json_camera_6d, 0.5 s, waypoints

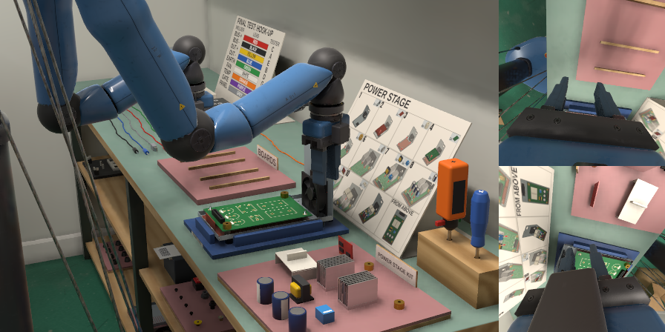R 155 19 1595, 3 94 33, -68 26 -68, 31. L -131 -49 1870, 3 94 33, 93 -14 33, 50. Base. Camera 704, -3 -94 -33
{"right": {"position": [0.155, 0.019, 1.595], "rotation": [0.729, 0.211, -0.651, -0.684, 0.260, -0.682], "gripper": 0.031}, "left": {"position": [-0.131, -0.049, 1.870], "rotation": [-0.362, -0.298, 0.883, 0.932, -0.144, 0.334], "gripper": 0.050}, "base": [0.000, 0.000, 0.000]}

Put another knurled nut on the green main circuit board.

{"right": {"position": [0.213, 0.063, 1.481], "rotation": [0.960, 0.066, -0.271, -0.278, 0.326, -0.903], "gripper": 0.031}, "left": {"position": [-0.131, -0.049, 1.870], "rotation": [-0.362, -0.299, 0.883, 0.932, -0.144, 0.334], "gripper": 0.050}, "base": [0.000, 0.000, 0.000]}
